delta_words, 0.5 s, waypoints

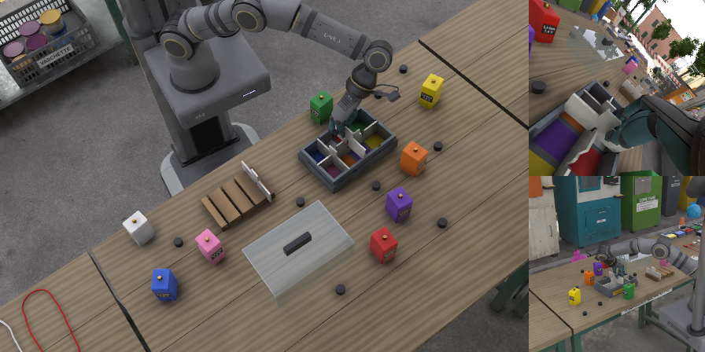R 76 1205 845, -2 100 -3, -82 -3 -56, 0, tips 12 32 105, 21 43 106, 6 45 105. Base. Camera 1285, -9 85 51, 99 10 0

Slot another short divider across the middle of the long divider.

R left 1 down 23 near 1 tipaway 1 tipright 1t503510497i498495498m499496499
